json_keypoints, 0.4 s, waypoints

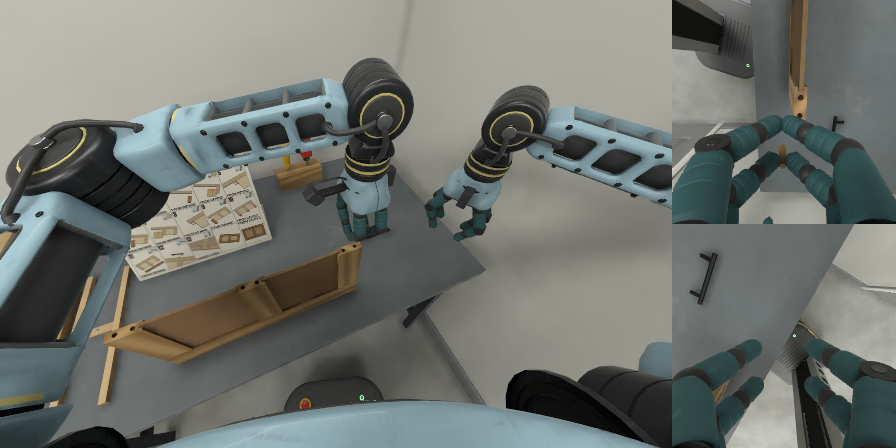R 399 -279 299, -1 0 -100, -71 -71 0, 36, tips 19 -26 131, 19 26 131, -19 26 131, -19 -26 131. L 375 -76 340, 0 0 -100, 95 30 0, 0, tips 19 5 131, 19 -8 131, -19 -11 132, -19 9 131. Base. Camera 129 -10 667, 62 -6 -78, -10 -99 0
{"right": {"points": [399.6, -279.1, 419.1, 418.2, -258.9, 299.1, 378.9, -298.2, 299.2], "thumb": [18.7, -25.6, 130.8], "index": [18.6, 26.2, 131.5], "middle": [-18.6, 26.2, 131.0], "ring": [-18.6, -26.2, 131.2]}, "left": {"points": [375.5, -76.9, 460.3, 384.8, -73.5, 340.3, 365.7, -79.4, 340.3], "thumb": [18.5, 5.0, 130.5], "index": [18.6, -8.2, 130.5], "middle": [-18.6, -11.0, 131.5], "ring": [-18.6, 8.8, 131.5]}, "base": [0.0, 0.0, 0.000]}

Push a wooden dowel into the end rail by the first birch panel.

{"right": {"points": [400.0, -278.6, 419.0, 418.6, -258.5, 298.9, 379.2, -297.9, 299.2], "thumb": [18.7, -25.4, 131.1], "index": [18.6, 26.1, 131.5], "ring": [-18.6, -26.8, 131.1]}, "left": {"points": [392.7, -61.9, 405.5, 404.5, -58.4, 285.7, 385.4, -64.4, 285.3], "thumb": [18.5, 2.6, 129.5], "index": [18.6, -4.1, 128.6], "middle": [-18.6, -4.5, 129.2], "ring": [-18.6, 2.6, 129.1]}, "base": [0.0, 0.1, 0.000]}
